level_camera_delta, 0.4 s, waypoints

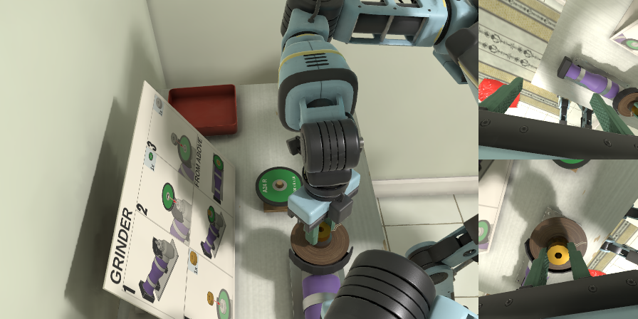R 88 704 456, 0 100 0, 76 0 65, 31. L 86 585 168, 0 100 0, -23 0 97, 110. Base. Camera 840, -5 75 66, 100 7 0

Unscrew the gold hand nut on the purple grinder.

R501501501500397500470 L501500501 B500500500
